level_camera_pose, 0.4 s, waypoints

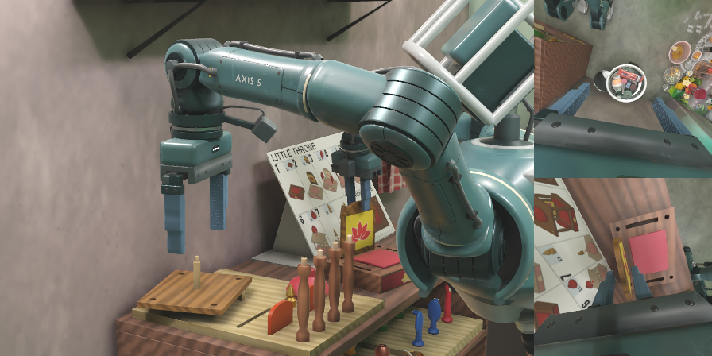R 211 464 1982, 8 99 10, 72 1 -69, 30. L -85 290 1082, 0 100 0, -36 0 -93, 110. Base. Camera 1403, 0 20 98, 100 0 0
R553616745508599510572501431030 L479572520500600500464500407110 B500500500

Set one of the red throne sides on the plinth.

R550607739504599513589502454074
